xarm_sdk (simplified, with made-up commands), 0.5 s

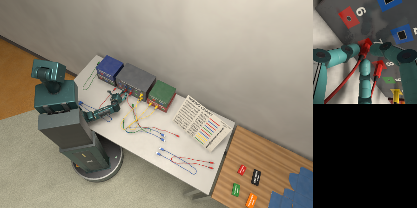R 335 -368 856, 72 -61 -34, -43 -77 47, 20, tips 0 -18 153, 15 9 153, -16 9 153. Base. Camera -630 -332 2449, 44 -17 -88, -21 -97 8
arm.set_servo_cartesian([334.6, -368.2, 856.5, 126.0, -54.5, 19.2])
arm.set_gripper_position(113)
arm.move_thumb(0.0, -18.3, 152.7)
arm.move_index(15.3, 8.8, 152.5)
arm.move_middle(-16.0, 9.3, 152.6)
base.move(0.0, 0.0, 0.0)

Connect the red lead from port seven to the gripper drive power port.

arm.set_servo_cartesian([320.1, -356.0, 874.2, 130.9, -52.9, 15.2])
arm.set_gripper_position(145)
arm.move_thumb(0.0, -20.7, 152.6)
arm.move_index(17.7, 10.3, 152.5)
arm.move_middle(-17.9, 10.2, 152.6)
base.move(-0.2, 0.0, 0.0)
